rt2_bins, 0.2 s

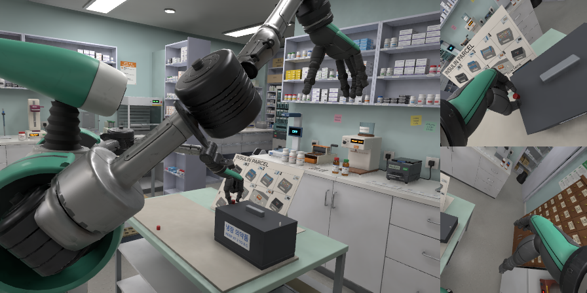R 568 -135 556, 0 0 -100, 100 0 0, 96, tips 15 -12 123, 21 106 124, 4 106 125, -13 107 122, -28 104 102. L 571 323 157, 5 2 -100, -96 -26 -6, 10, tips 15 -29 124, 15 -65 126, 7 -43 73, -10 -39 64, -22 -39 59. Base. Camera 96 -665 523, 38 91 -15, 93 -38 4

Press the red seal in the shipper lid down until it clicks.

0 128 128 128 128 128 128 0 128 128 128 128 128 128 128 128 128 128 128 128 128 128 128 128 128 131 126 128 128 227 128 128 128 128 128 128 128 128 128 128 128 129 128 128 128 128 128 128
